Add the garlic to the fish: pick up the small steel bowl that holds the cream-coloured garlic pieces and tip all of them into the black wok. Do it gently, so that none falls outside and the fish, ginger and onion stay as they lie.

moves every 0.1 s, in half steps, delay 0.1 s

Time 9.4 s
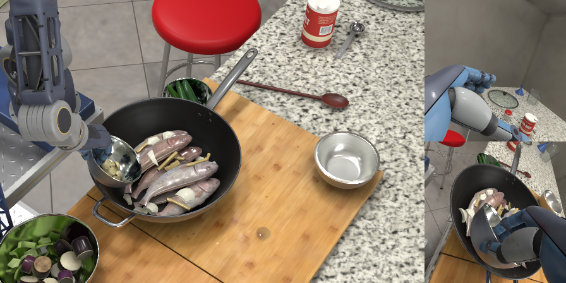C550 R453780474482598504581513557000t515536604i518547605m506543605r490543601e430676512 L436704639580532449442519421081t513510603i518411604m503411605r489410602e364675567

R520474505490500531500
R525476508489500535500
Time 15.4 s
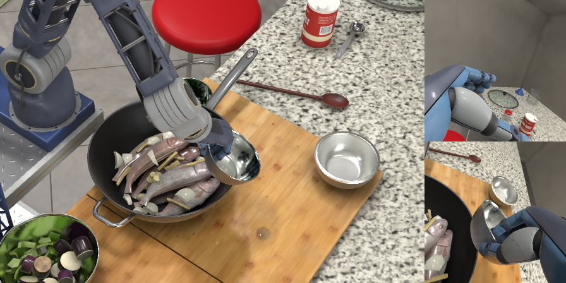C550 R513767468488599509594508534000t514535604i518545605m505542605r490543601e450682509 L436704639580532449442519421081t513510603i518411604m503411605r489410602e364675567

R573540483501508462500
R573546485499508464500
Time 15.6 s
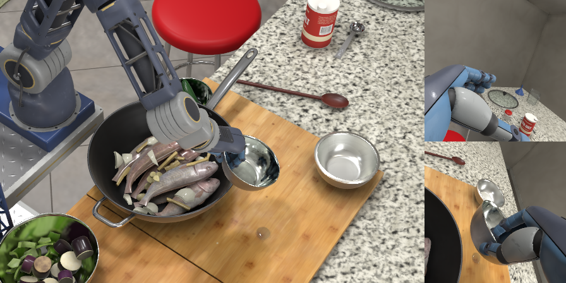C550 R522771467502599510595495531000t514535604i518545605m505542605r490543601e453684506 L436704639580532449442519421081t513510603i518411604m503411605r489410602e364675567

R573554485498510466500
R571568487498508468500
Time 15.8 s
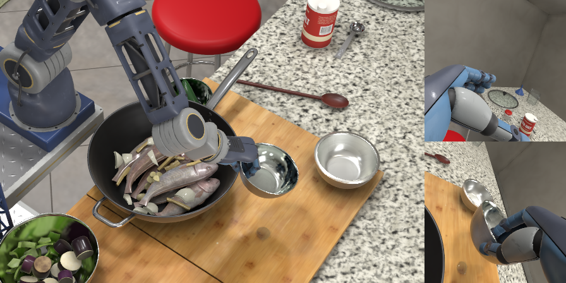C550 R530776465515598510595483528000t514535604i518545605m505542605r490543601e457687502 L436704639580532449442519421081t513510603i518411604m503411605r489410602e364675567

R567580489500506474500
R555592490499504482500
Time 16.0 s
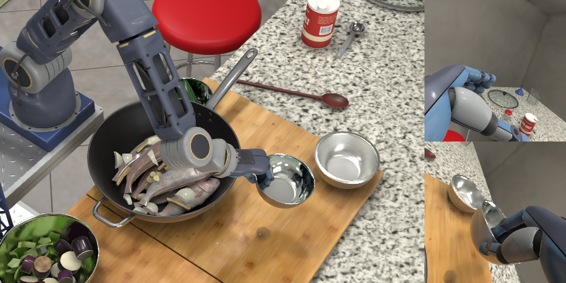C550 R538784464526596509593473525000t514535604i518545605m505542605r490543601e462691498 L436704639580532449442519421081t513510603i518411604m503411605r489410602e364675567

R541598491t496530483i498485493
R524588496
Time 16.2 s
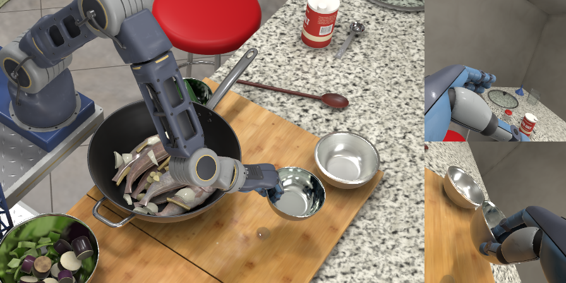C550 R544794463531595508592468524000t514535604i518545605m505542605r490543601e468697493 L436704639580532449442519421081t513510603i518411604m503411605r489410602e364675567

R510572499t496530482i498487493
R502552498500500498500t496532482i495494497r501493497
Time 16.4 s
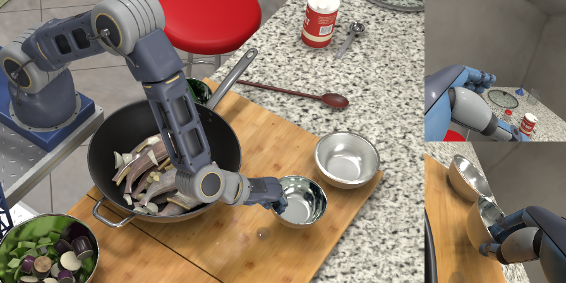C550 R546803463531595508592468524000t514532605i522543604m505542605r490546602e474704489 L436704639580532449442519421081t513510603i518411604m503411605r489410602e364675567

R500540498t497533481i495498498m499489493e512526479
R498526500t499534481i496496498m499490494
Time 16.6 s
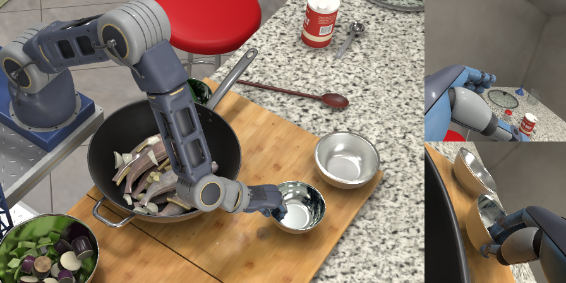C550 R547809463531595508592468524000t512533605i520544604m505542605r490545602e477708487 L436704639580532449442519421081t513510603i518411604m503411605r489410602e364675567

R496516500t499531482i498486493m499489493r500495498
R498506500t498529483i498482491m499487492
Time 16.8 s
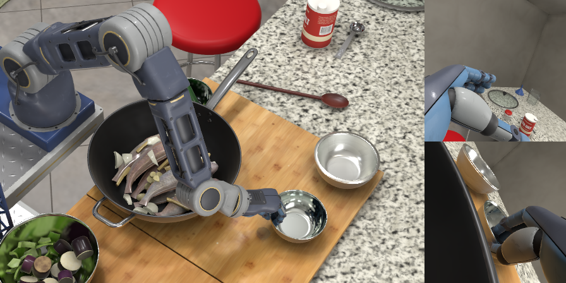C550 R547811463532595508591467524000t513535604i518547605m506543605r490543601e477710485 L436704639580532449442519421081t513510603i518411604m503411605r489410602e364674567

Ri497484493
Rt498532482i495492497m499489493r501494497
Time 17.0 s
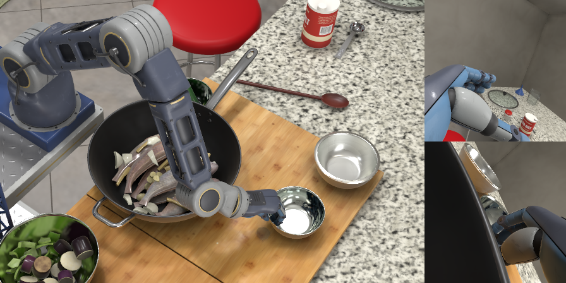C550 R547812462532594508591467524000t513533605i521544604m505542604r490544602e478710485 L436704639580532449442519421081t513510603i518411604m503411605r489410602e364674567

Rt500532482i497490496m500490494r501494497
Rt499525488i499491496m500492496r501496498
